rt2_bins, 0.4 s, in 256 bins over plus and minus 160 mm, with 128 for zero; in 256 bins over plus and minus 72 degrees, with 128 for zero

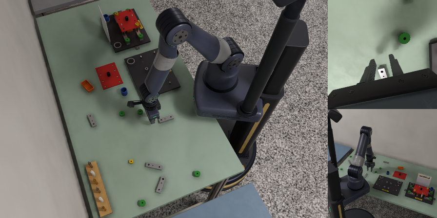R 364 189 860, 1 0 -100, 47 -88 0, 35. Base. Camera 214 857 2134, 6 -49 -87, -99 -12 -1

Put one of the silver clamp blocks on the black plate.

0 83 116 133 128 128 127 173 128 128 128
